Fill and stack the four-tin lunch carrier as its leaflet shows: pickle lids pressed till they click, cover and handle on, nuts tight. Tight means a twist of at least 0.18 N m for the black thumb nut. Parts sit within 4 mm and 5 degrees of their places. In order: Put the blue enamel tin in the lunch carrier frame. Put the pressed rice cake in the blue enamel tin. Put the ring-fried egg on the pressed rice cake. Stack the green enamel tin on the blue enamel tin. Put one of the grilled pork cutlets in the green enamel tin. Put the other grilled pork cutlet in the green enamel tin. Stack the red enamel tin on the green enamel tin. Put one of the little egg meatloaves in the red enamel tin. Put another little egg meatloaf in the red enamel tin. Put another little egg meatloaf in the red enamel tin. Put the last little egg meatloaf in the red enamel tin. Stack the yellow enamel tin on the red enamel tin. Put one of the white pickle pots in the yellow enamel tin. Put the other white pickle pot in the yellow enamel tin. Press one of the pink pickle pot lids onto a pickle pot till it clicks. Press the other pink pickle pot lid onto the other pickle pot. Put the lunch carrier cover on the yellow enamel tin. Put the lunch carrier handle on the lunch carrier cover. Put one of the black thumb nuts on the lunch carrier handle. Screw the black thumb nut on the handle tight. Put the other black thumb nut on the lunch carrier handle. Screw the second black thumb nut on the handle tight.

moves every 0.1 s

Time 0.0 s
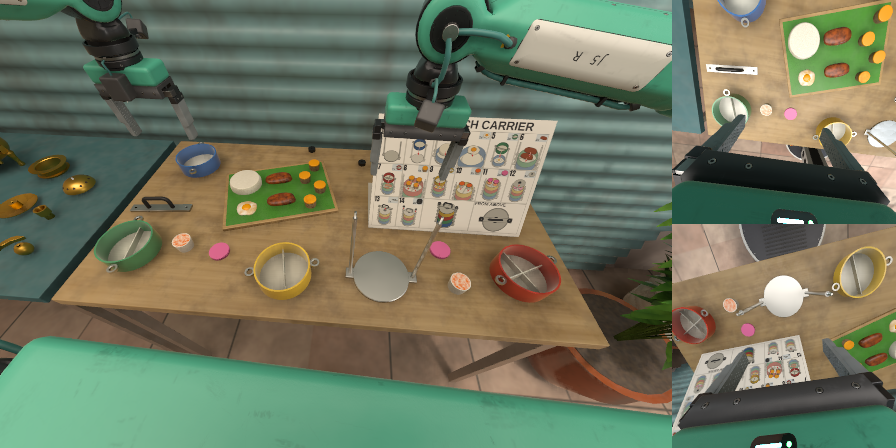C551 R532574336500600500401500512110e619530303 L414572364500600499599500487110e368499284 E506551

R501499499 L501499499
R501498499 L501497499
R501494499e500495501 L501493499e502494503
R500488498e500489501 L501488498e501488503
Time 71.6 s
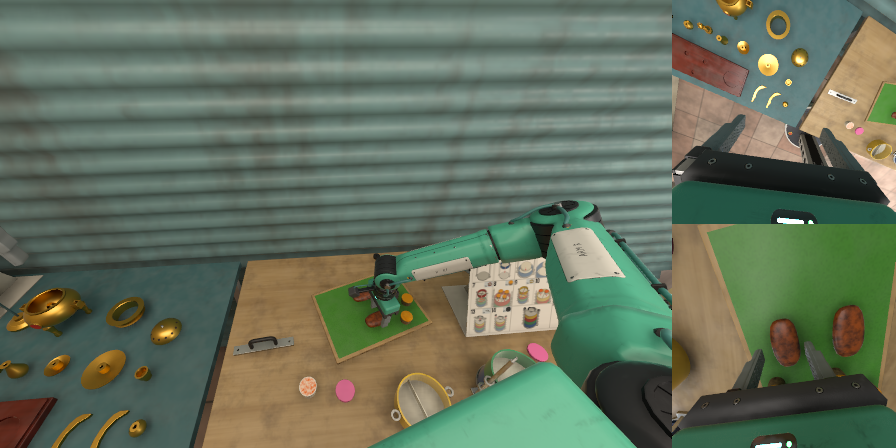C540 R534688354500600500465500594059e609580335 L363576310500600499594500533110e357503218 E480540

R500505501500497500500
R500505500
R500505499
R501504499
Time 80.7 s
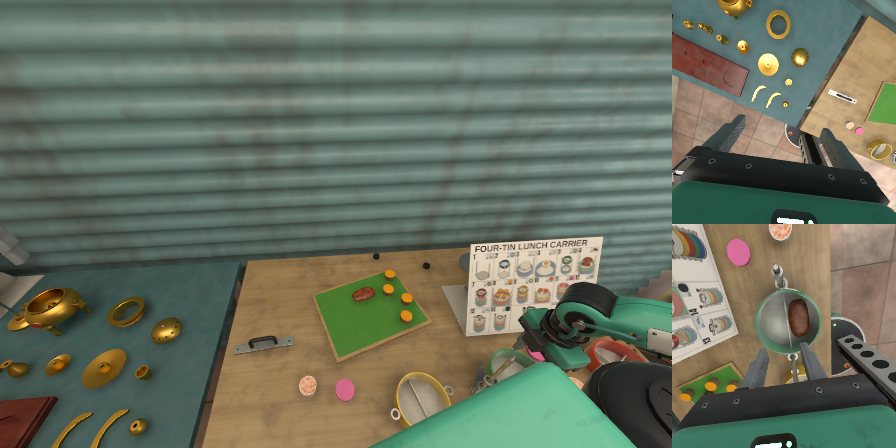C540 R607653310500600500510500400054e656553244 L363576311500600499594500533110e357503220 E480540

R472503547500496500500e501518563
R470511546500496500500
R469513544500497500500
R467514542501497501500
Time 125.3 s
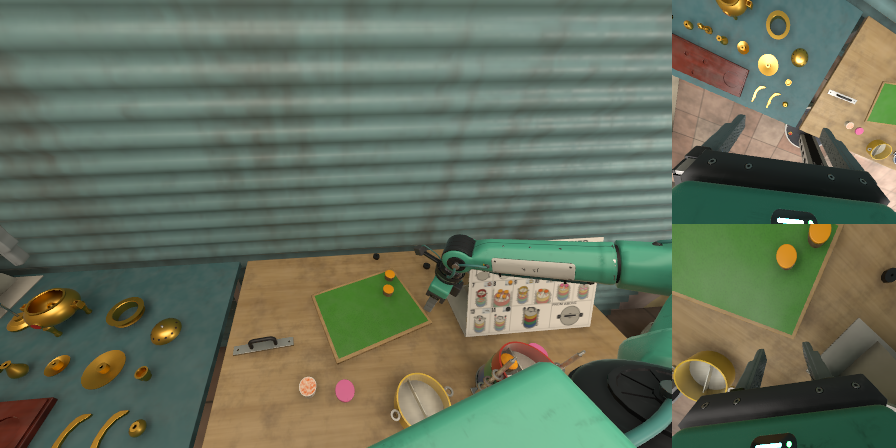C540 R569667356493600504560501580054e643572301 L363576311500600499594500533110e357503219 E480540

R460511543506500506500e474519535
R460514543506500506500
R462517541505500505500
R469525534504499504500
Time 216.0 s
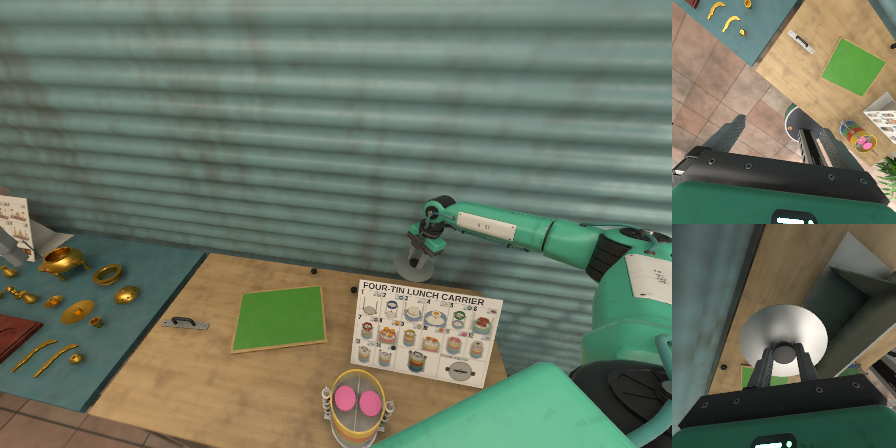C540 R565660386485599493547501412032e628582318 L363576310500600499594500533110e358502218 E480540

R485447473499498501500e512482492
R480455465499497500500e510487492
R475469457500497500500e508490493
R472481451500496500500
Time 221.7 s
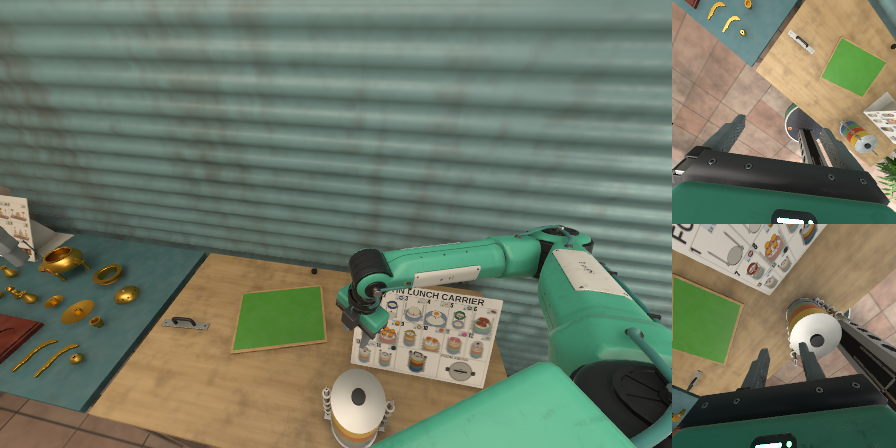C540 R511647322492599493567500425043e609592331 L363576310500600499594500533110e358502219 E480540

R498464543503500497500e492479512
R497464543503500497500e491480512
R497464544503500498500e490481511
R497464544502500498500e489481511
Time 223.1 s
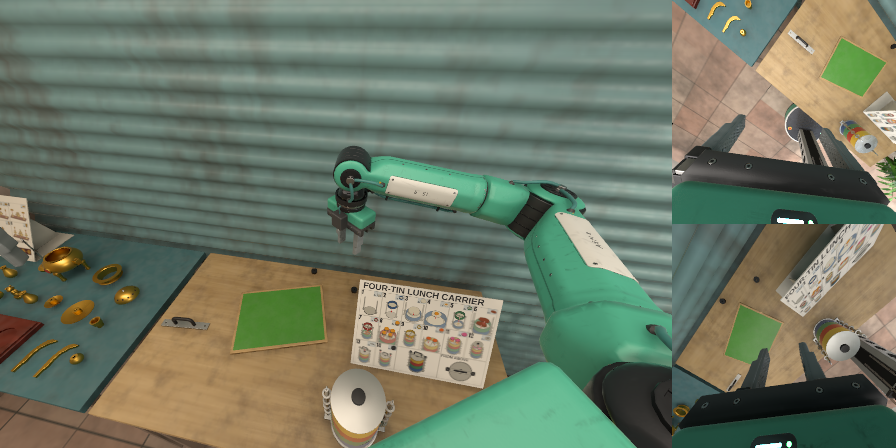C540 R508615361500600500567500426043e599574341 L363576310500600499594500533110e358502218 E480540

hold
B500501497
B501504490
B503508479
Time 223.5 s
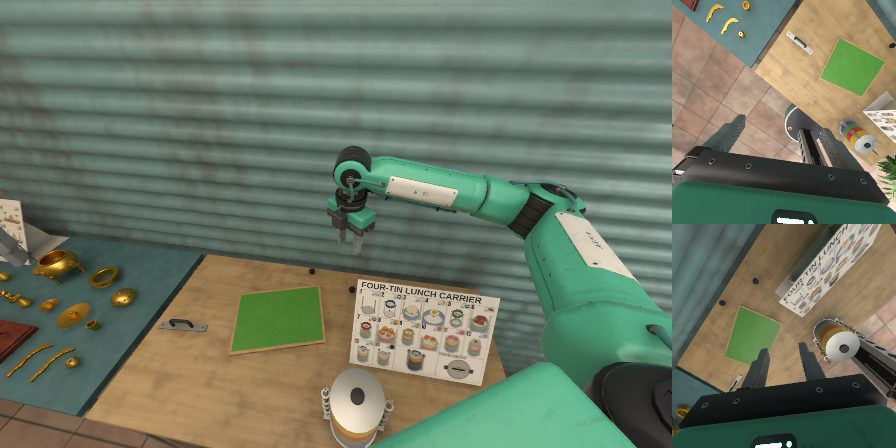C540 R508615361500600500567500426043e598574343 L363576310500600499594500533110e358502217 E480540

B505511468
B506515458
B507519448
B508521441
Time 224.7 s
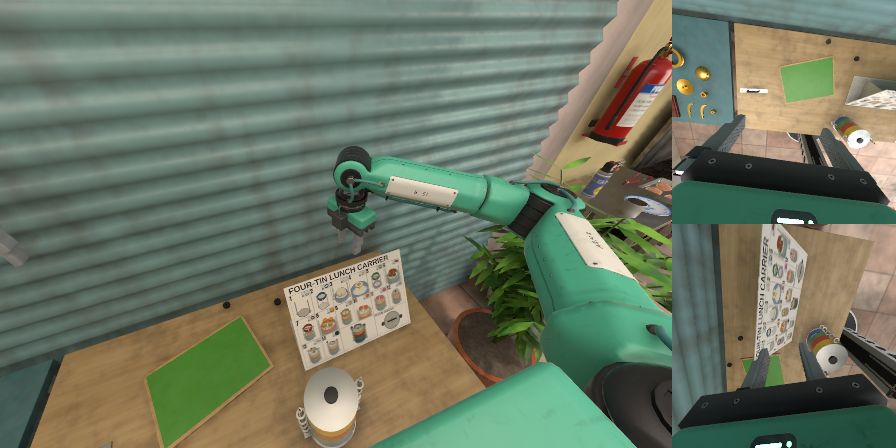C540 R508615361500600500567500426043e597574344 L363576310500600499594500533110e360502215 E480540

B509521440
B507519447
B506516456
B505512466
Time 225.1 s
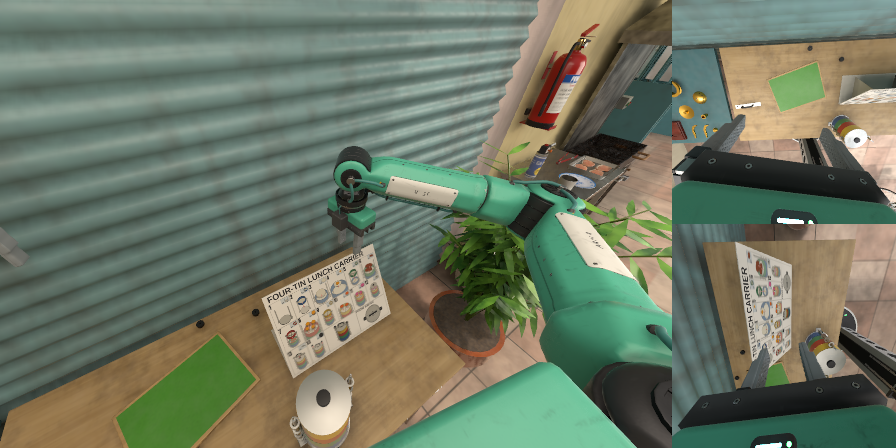C540 R508615361500600500567500426043e598574342 L363576310500600499594500533110e359502216 E480540

B503508477
B501504488
hold
hold
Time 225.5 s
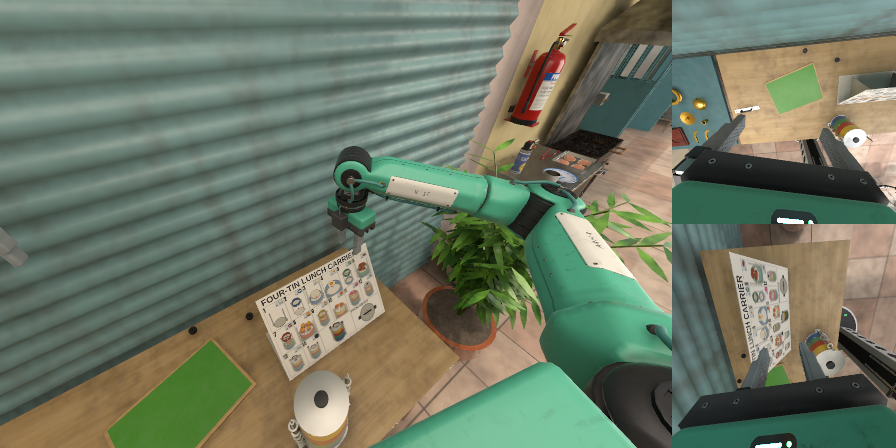C540 R508615361500600500567500426043e599574341 L363576310500600499594500533110e358502218 E480540

hold
hold
hold
R501501499 L501501499
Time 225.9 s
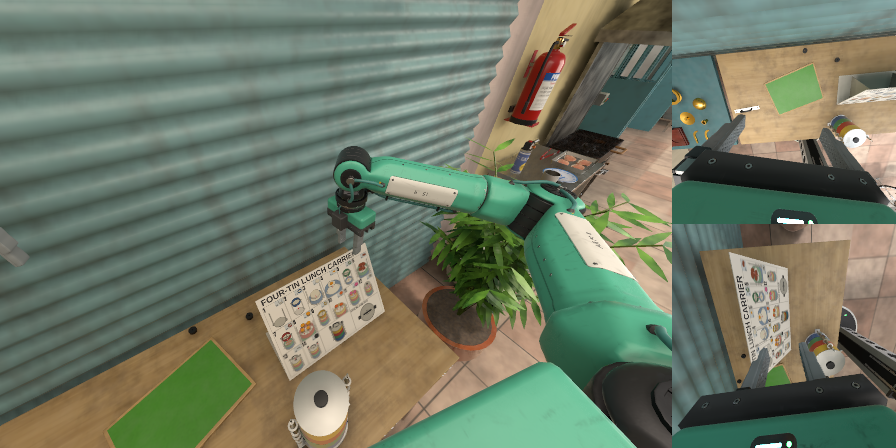C540 R508615361500600500567500426043e599574341 L363576310500600499594500533110e358502218 E480540

R501505499e499506501 L501505498e500506504
R501511498e498513501 L501510498e500513503
R501516499e498519501 L501516499e501518504
R501521499e498522501 L501521499e501521504
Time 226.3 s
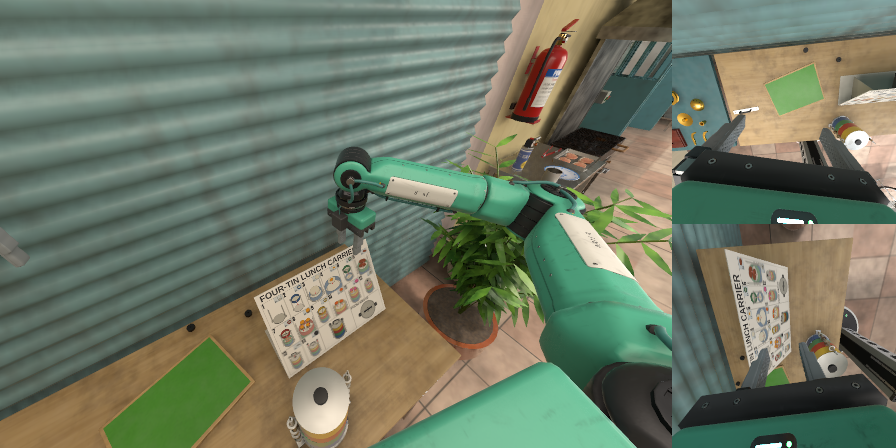C540 R508616361500600500567500426043e599573342 L363576310500600499594500533110e358501219 E480540

R501525499e499524500 L501525499e499523504
R501524499e499523500 L501524499e499522504
R501520499e498521501 L501520499e500520504
R501519499e498520501 L501518498e501520504
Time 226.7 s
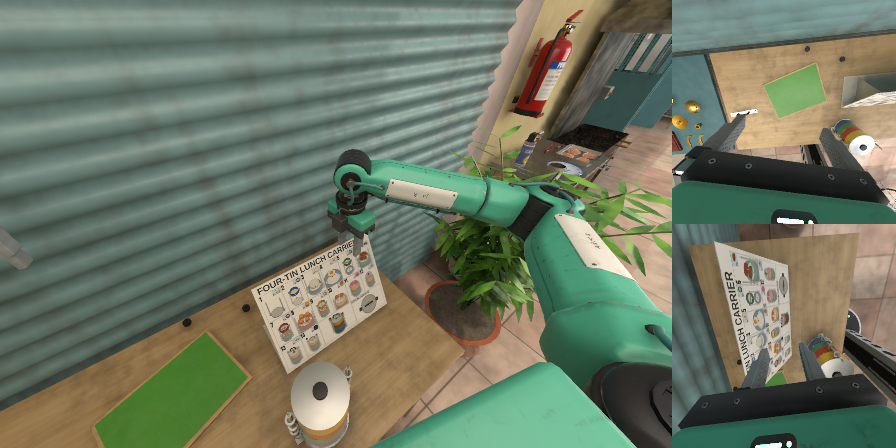C540 R508617361500600500567500426043e599574341 L363578310500600499594500533110e358502219 E480540

R501519499e498521501 L501518498e501520503
R501520499e498522501 L501520499e500521504
R501520499e498521501 L501520499e500521504
R500520499e498520501 L501519499e500521504
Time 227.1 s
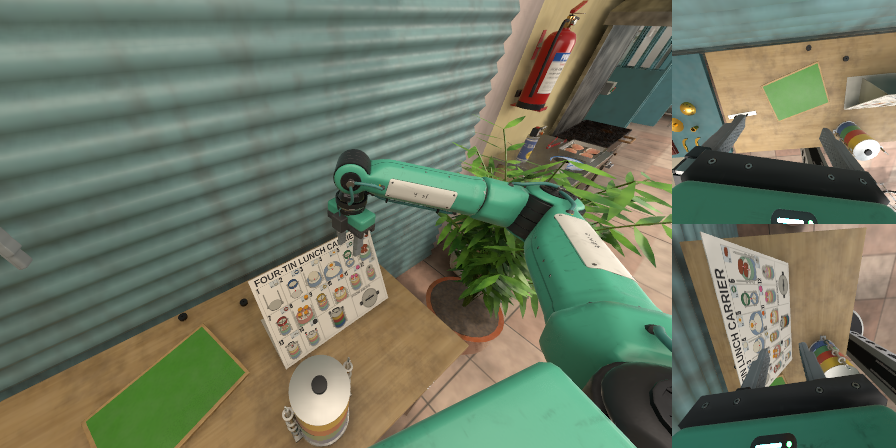C540 R508617361500600500567500426043e599574341 L363578310500600499594500533110e358502219 E480540

R500519499e498521501 L501519499e500520503
R501519499e499521501 L501519498e500520504
R501519499e499520500 L501519498e500520504
R501518499e499519501 L501518499e501519504
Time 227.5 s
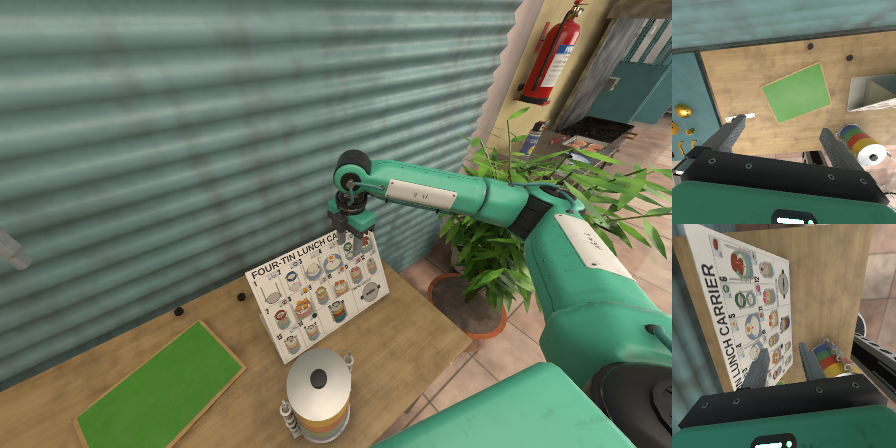C540 R508617361500600500567500426043e599574341 L363578310500600499594500533110e357502219 E480540

R501518499e498520501 L501518499e501520504
R501520499e499522501 L501519499e500521503
R501518499e498521501 L501518499e500520503
R501513499e498518501 L501513499e501518503
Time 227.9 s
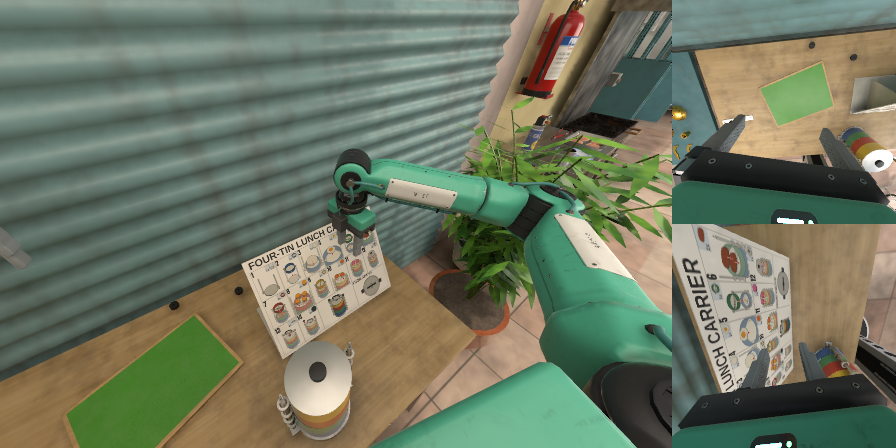C540 R508616361500600500567500426043e599574341 L363577310500600499594500533110e358502219 E480540

R501508499e498512501 L501507499e502513503
hold
hold
hold
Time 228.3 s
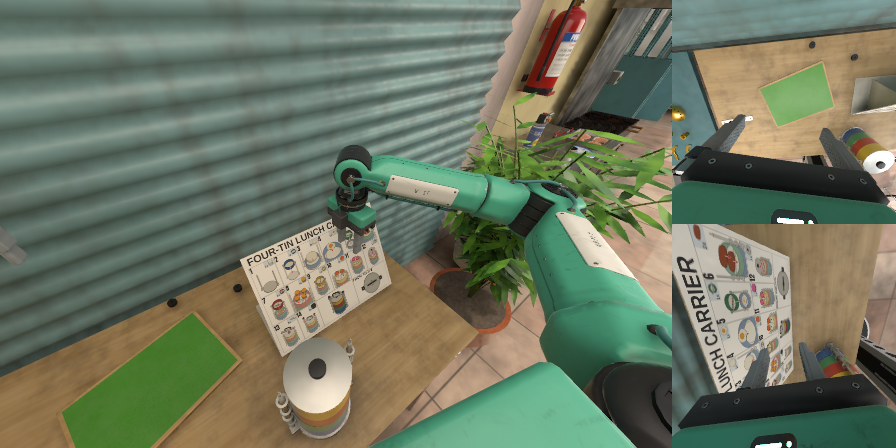C540 R508615361500600500567500426043e599574342 L363576310500600499594500533110e358502218 E480540

hold
R500500499
E504501
E523509
E550520
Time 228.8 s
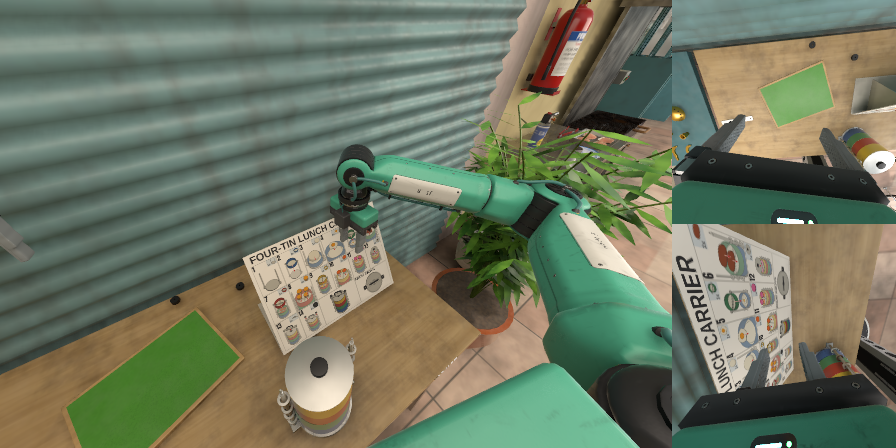C541 R512615361500600500565500424043e602573339 L366576314500600499595500530110e358502222 E482541

E571528
E572529
E551520
hold
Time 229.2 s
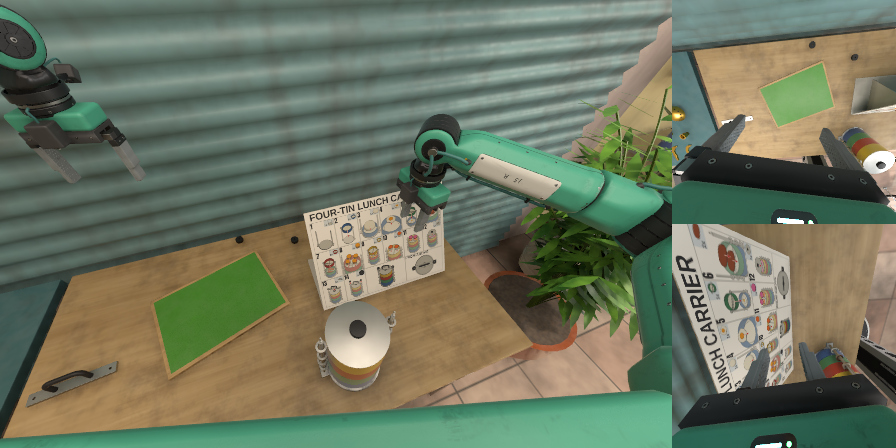C548 R549612353500600500541500409043e629571307 L395573349500600499600500502110e362499263 E498547

hold
hold
hold
hold
hold
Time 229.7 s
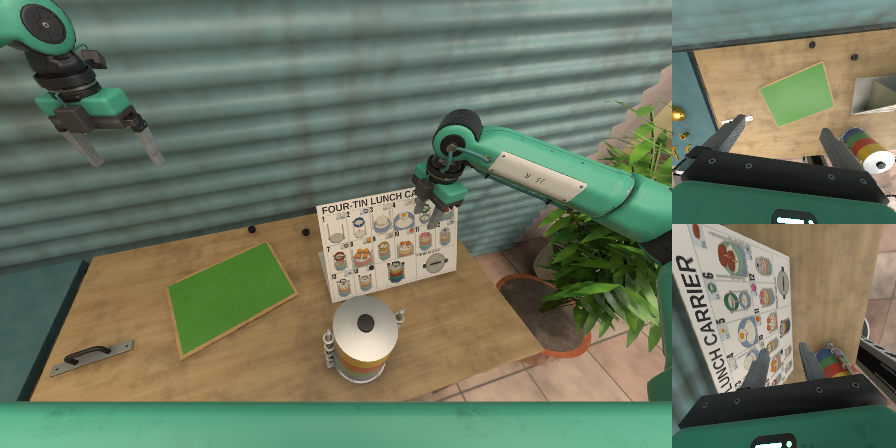C548 R553612351500600500537500407043e632571302 L400573353500600499600500499110e363499268 E500548

L497504495500502500500
L493511491500504500500
L487520484500508500500
L481529477500512500500
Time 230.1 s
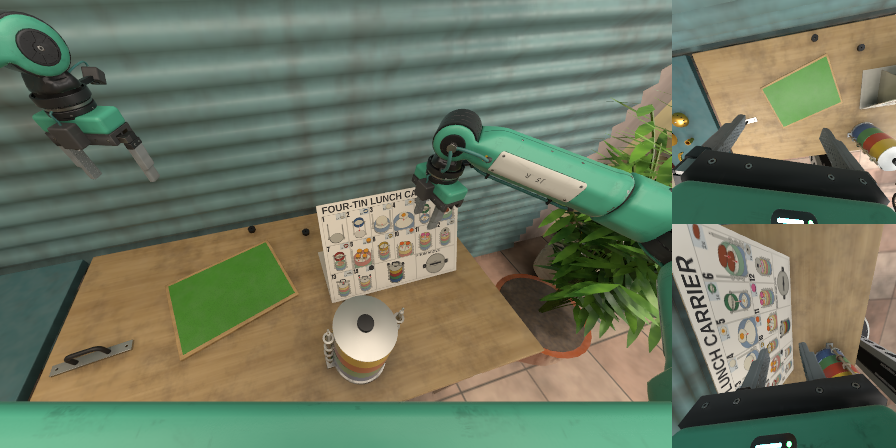C548 R553612351500600500537500407043e631571302 L395580348500600499599500489110e359503266 E500548

L476537472500515500500
L473542469500517500500
L472543468500518500500
L472543468500518500500
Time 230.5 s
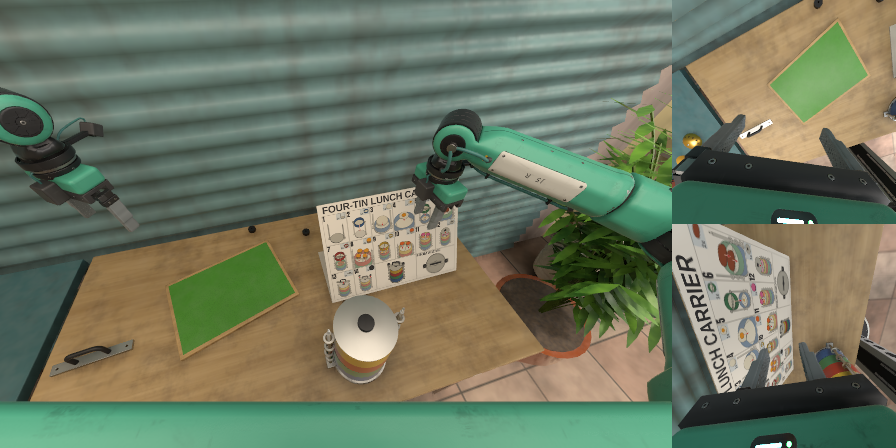C548 R553612351500600500537500407043e632571302 L383599335500600499593500464110e347519254 E500548

L474540470500516500500
L476538471500515501500e481551470
L479535474500515501500e490531476
L481532476500514500500e500495483
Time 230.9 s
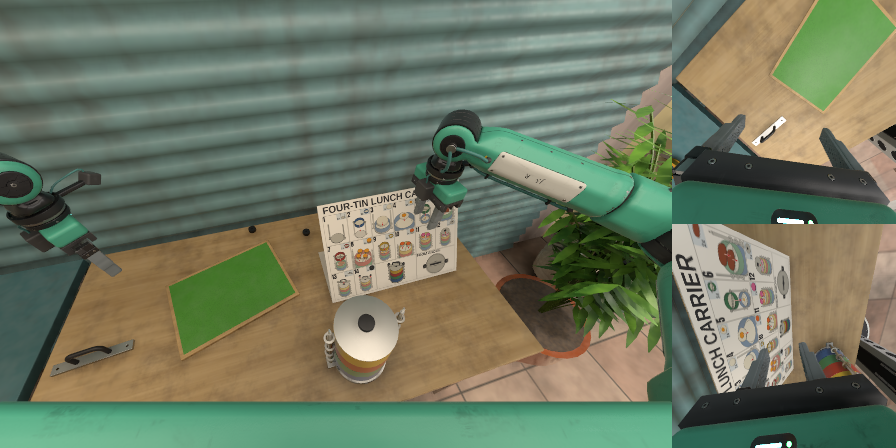C548 R553612352500600500537500407043e632571302 L373616324501600500582499443110e339539241 E500548

L480529476500512501500e505477489
L478533473500513501500e505480491
L475540470500516500500
L472543468500518500500
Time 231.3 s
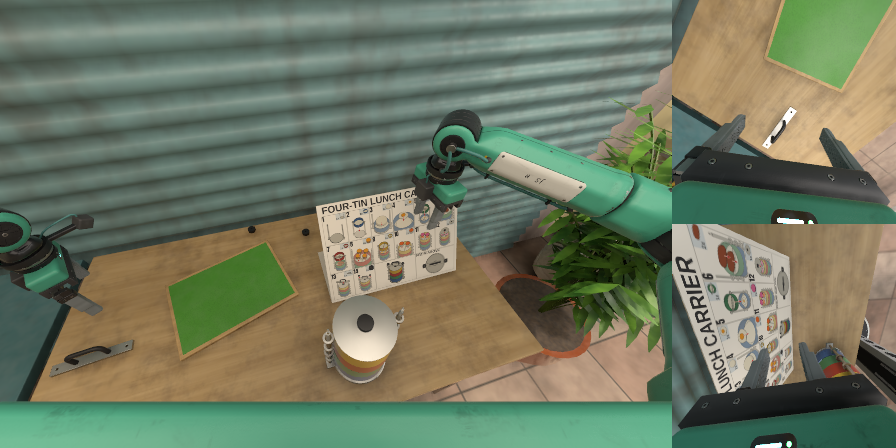C548 R553612352500600500537500407043e632571302 L361632312501600500567499426110e340530236 E500548

L471543468500518501500
L472542468501517501500
L473542469501517500500
L476540472500516500500
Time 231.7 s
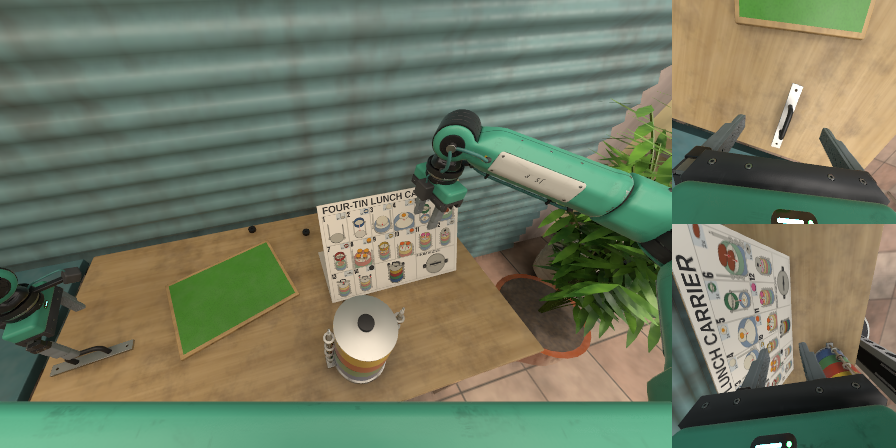C548 R553612352500600500537500407043e632571302 L349652299501600500545500410110e341529235 E500548

L481537477500513501460
L488529484500508501460
L494519492500504501460
L498509496500501501460
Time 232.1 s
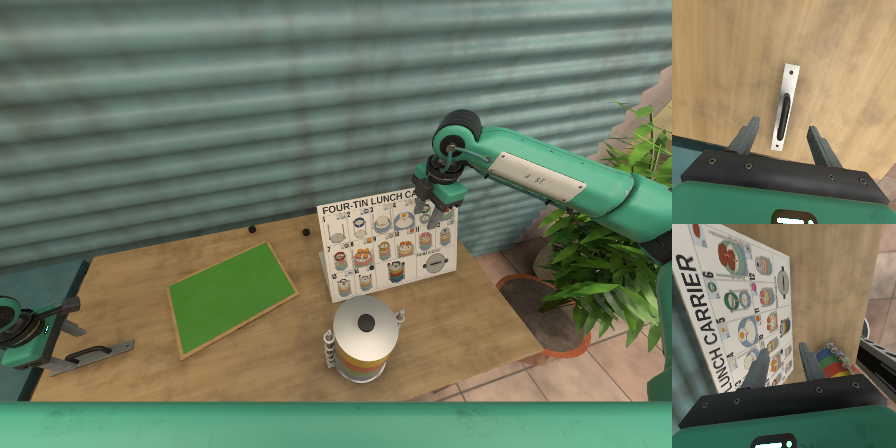C548 R553612352500600500537500407043e632571302 L344664294500600500534500406060e339535236 E500548

L501501498500500500474
hold
hold
L501499500
hold
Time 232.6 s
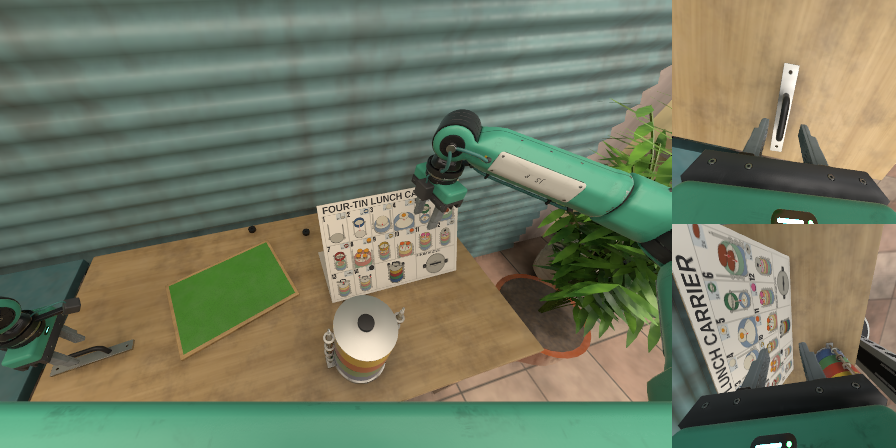C548 R553612352500600500537500407043e632571302 L344664293500600500534500406044e339536236 E500548

hold
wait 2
L501498499
L502497499
hold
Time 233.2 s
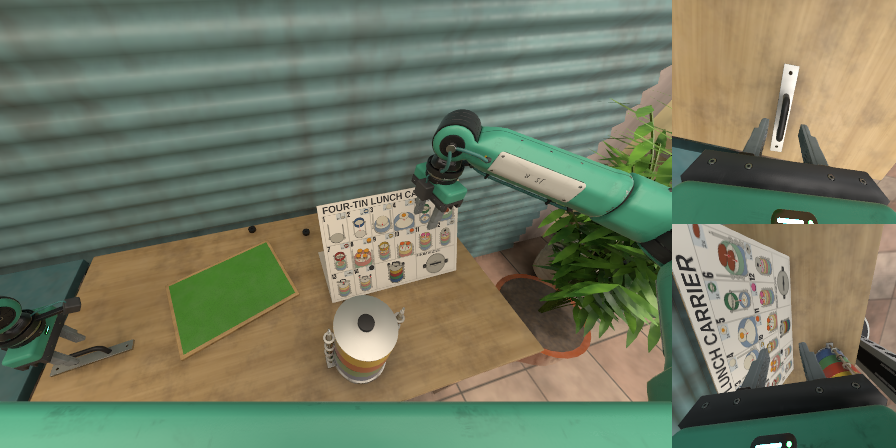C548 R553612352500600500537500407043e632571302 L344663294500600500534500406044e339536236 E500548

hold
hold
L499505499
L498512499
L499521499
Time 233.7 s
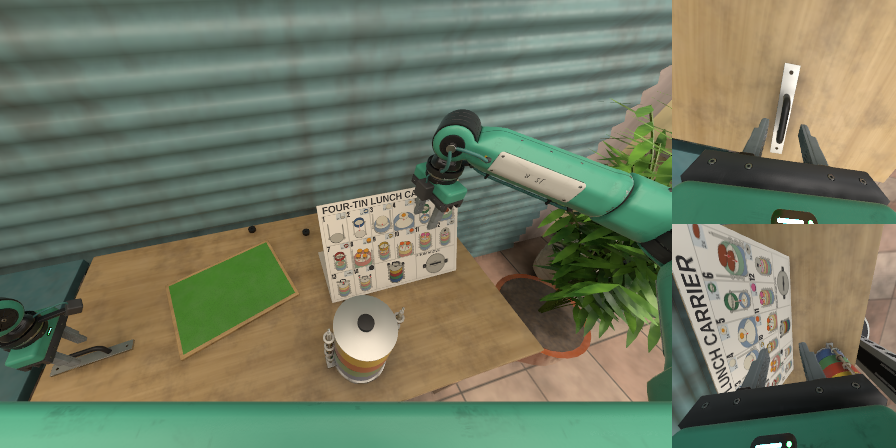C548 R553612352500600500537500407043e632571302 L343666294500600500534500406044e338538236 E500548

L500527499
L501525499
L501519500
L501512500
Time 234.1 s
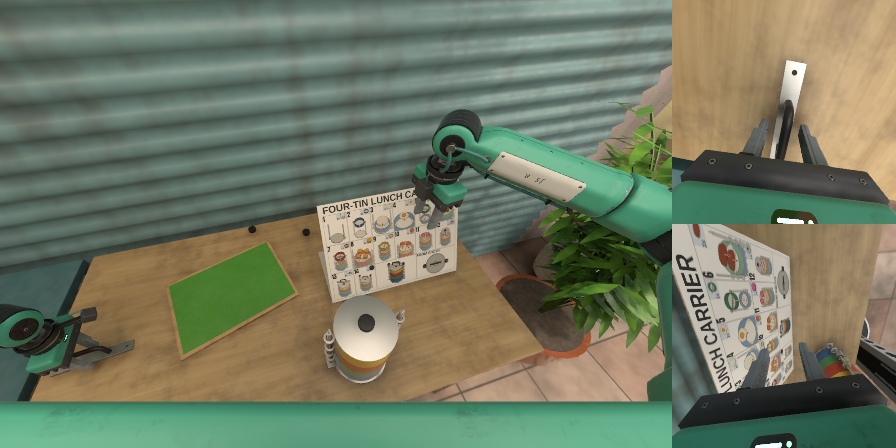C548 R553612352500600500537500407043e632571302 L343677294500600500534500406044e337549237 E500548

L502508499
hold
hold
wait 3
L500500499500500501468
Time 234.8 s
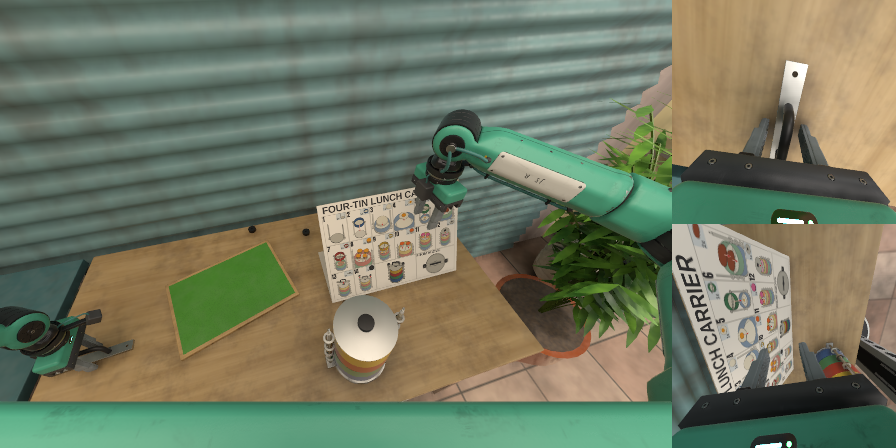C548 R553612352500600500537500407043e632571302 L343680294500600500534500406044e337551237 E500548

hold
L500500499501500500500
hold
L501497499
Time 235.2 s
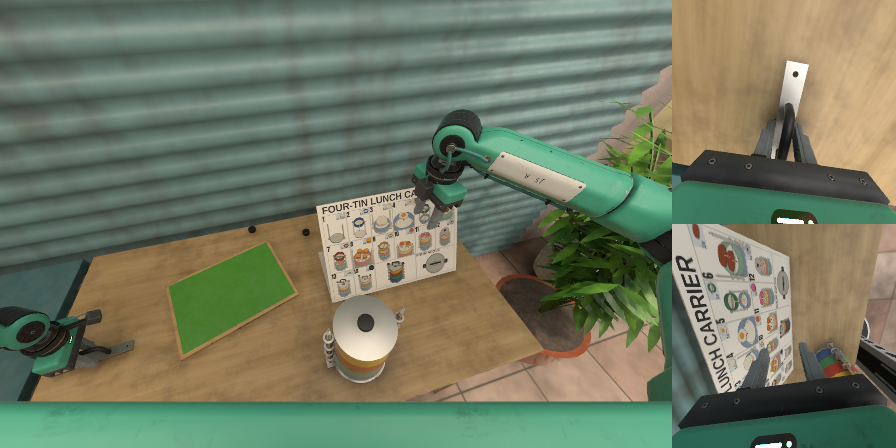C548 R553612352500600500537500407043e632571303 L343679294500600500534500406025e337551237 E500548

L501491499
L504480500
L510470501
L523467504
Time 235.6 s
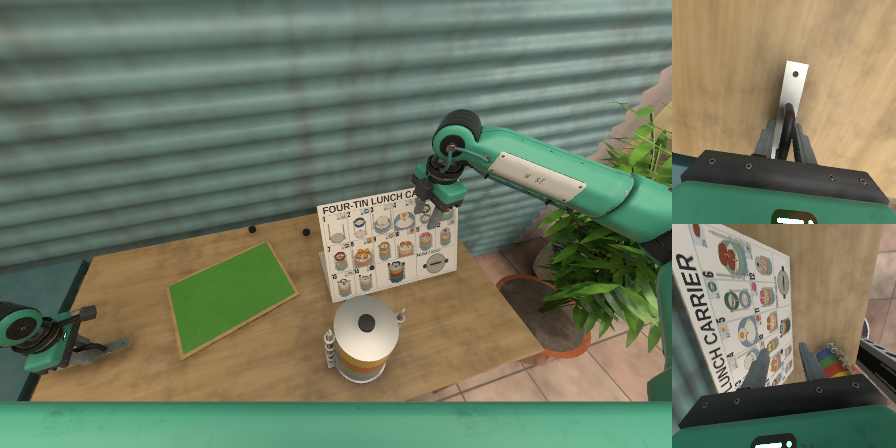C548 R553612352500600500537500407043e632571302 L345672294500600500534500406025e338543237 E500548

L539469508500501500500
L549473510
L553477511
L556479511
